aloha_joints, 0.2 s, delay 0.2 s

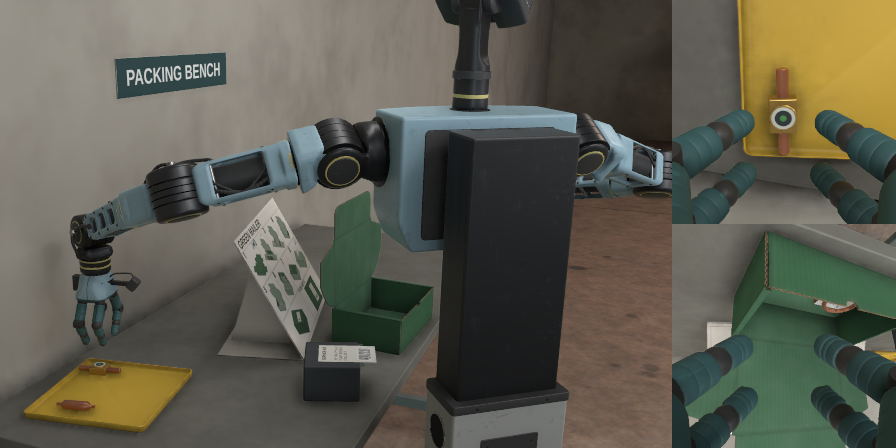R joints 34 71 -54 104 115 -50 -157, 454 -206 972, 16 72 -68, -97 24 2, 35, tips 19 -26 131, 19 26 131, -19 25 131, -19 -25 131. L joints 26 76 -46 56 90 -67 -52, 368 645 873, 0 0 -100, -90 44 0, 35, tips 19 26 131, 19 -25 132, -19 -25 131, -19 25 131. Torso joints 792. Base. Camera -1135 599 1493, 92 -28 -26, -29 -96 2
[0.461, 1.326, -0.807, 0.972, 1.573, -1.174, -0.908, 0.31, 0.019, 0.026, 0.131, 0.019, -0.025, 0.132, -0.019, -0.025, 0.131, -0.019, 0.025, 0.131, 0.601, 1.239, -0.938, 1.815, 2.004, -0.880, -2.738, 0.31, 0.019, -0.026, 0.131, 0.019, 0.026, 0.131, -0.019, 0.025, 0.131, -0.019, -0.025, 0.131, 0.792, 0.000, 0.000, 0.000]

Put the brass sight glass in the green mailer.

[0.475, 1.216, -0.814, 0.836, 1.533, -1.131, -0.959, 0.33, 0.019, 0.026, 0.131, 0.019, -0.025, 0.131, -0.019, -0.026, 0.131, -0.019, 0.027, 0.131, 0.601, 1.239, -0.939, 1.815, 2.004, -0.879, -2.738, 0.31, 0.019, -0.025, 0.130, 0.019, 0.026, 0.131, -0.019, 0.025, 0.131, -0.019, -0.025, 0.131, 0.792, 0.000, 0.000, 0.000]
